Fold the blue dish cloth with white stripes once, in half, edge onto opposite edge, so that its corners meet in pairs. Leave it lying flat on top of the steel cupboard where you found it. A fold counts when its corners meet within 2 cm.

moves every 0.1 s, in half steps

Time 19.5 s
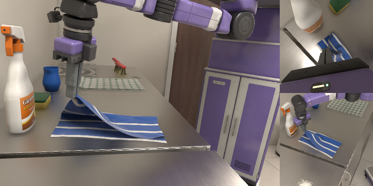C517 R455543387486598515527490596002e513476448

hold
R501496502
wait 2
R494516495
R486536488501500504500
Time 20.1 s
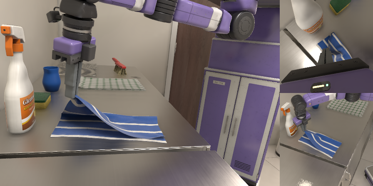C517 R455544386486598515527490596002e514477446

R485546483
R487544485502500506500
R489544488
R490546490501500504500
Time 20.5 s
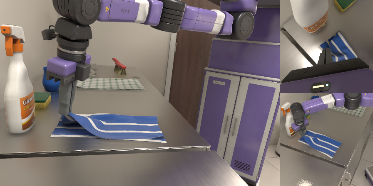C517 R452555383483597516527489596002e519485437

R491546492500500507500
R495542494
R497526500500500503500
hold
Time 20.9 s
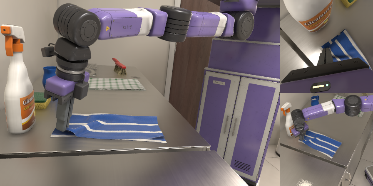C517 R450564382480597516528490596002e522491433

R501496502
hold
hold
R501482504
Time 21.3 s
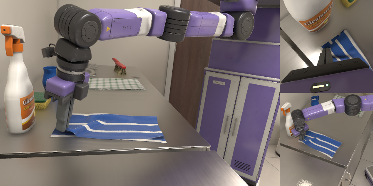C517 R450564382479597516528490596002e522491433

R501468512
R501466519
R501472524
R500480527
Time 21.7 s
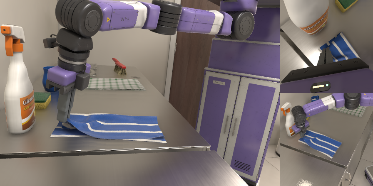C517 R450558385479596516528490596002e515485442

R499490528
R496508518
R492522503
R494530492
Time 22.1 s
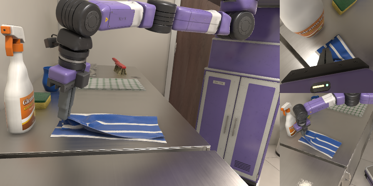C517 R449560389480597516528490596002e513486446

R493528488
R496514491
hold
hold
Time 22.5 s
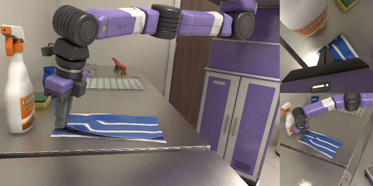C517 R448564387480597516528490596002e516489441

R500496503
hold
R505484504500500497500
R512462509501500494500
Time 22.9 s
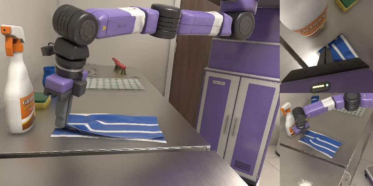C517 R448563387480597516528490596002e516489441

R517446513500502493500
R519444516500502490500
R520444517500500490500
R521446519500500490500
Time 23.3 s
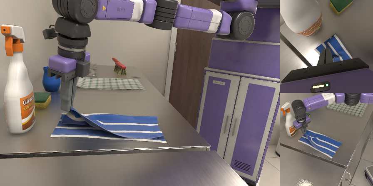C517 R452552390486598516527488595002e513481447

R522448523500500490500
R525450524500500490500
R520460520501502492500
hold
